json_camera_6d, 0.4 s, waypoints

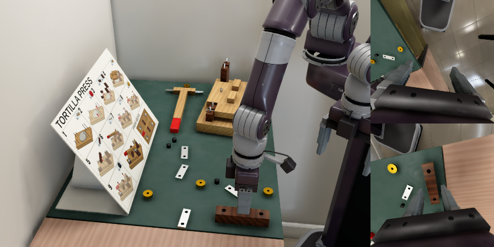R 137 182 935, 1 83 56, -13 55 -82, 43. L 347 75 863, 1 83 56, 73 38 -57, 94. Base. Camera 1602, -1 -83 -56
{"right": {"position": [0.137, 0.182, 0.935], "rotation": [0.991, 0.068, -0.113, -0.132, 0.554, -0.822], "gripper": 0.043}, "left": {"position": [0.347, 0.075, 0.863], "rotation": [0.682, -0.412, 0.604, 0.732, 0.376, -0.569], "gripper": 0.094}, "base": [0.000, 0.000, 0.000]}

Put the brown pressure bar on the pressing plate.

{"right": {"position": [0.139, 0.210, 0.955], "rotation": [0.991, 0.067, -0.113, -0.131, 0.554, -0.822], "gripper": 0.043}, "left": {"position": [0.347, 0.075, 0.863], "rotation": [0.682, -0.412, 0.605, 0.732, 0.376, -0.568], "gripper": 0.094}, "base": [0.000, 0.000, 0.000]}
